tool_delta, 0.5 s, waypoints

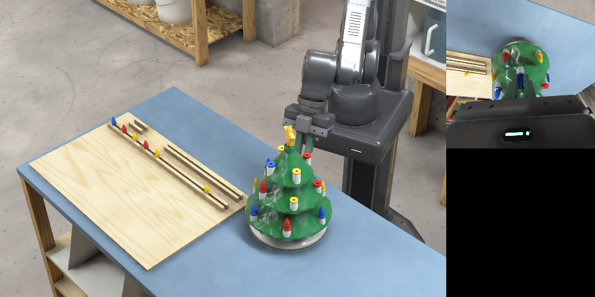R 137 1137 1366, -17 93 -31, 88 0 -48, 12. Base. Camera 1298, -3 63 78, 100 4 0

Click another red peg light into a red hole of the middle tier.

R501501495500500500514 B500500500
